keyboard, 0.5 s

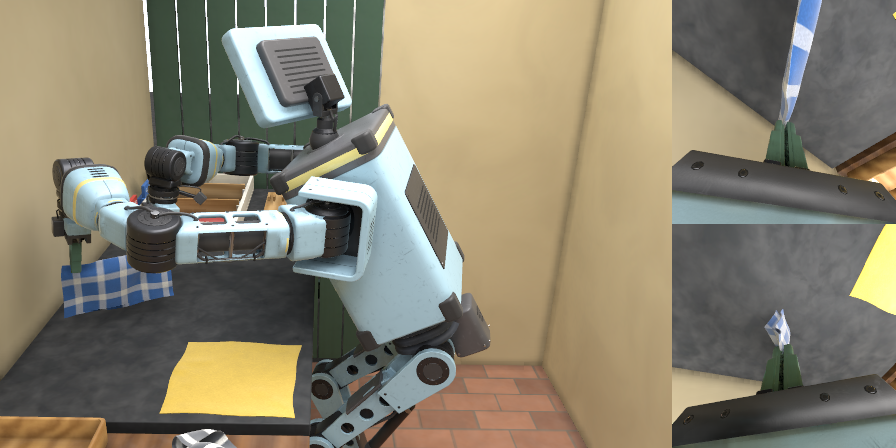R -395 607 1364, -12 99 -7, 50 0 -87, 2. L -553 608 1266, -9 99 -4, 50 1 -87, 2. Base. Camera 1569, 1 36 93, 100 -3 0

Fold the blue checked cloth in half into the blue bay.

R> x2 L> x2 B -17 -24 -5.9
